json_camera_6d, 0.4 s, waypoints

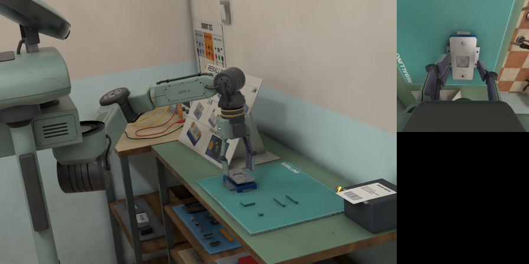R 112 97 1724, 11 95 28, -94 19 -29, 62. Camera 638, -11 -96 -27
{"arm": {"position": [0.112, 0.097, 1.724], "rotation": [0.326, 0.228, -0.918, -0.939, 0.193, -0.286], "gripper": 0.062}}

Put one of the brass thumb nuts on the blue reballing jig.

{"arm": {"position": [0.141, 0.071, 1.705], "rotation": [0.473, 0.173, -0.864, -0.767, 0.564, -0.307], "gripper": 0.040}}
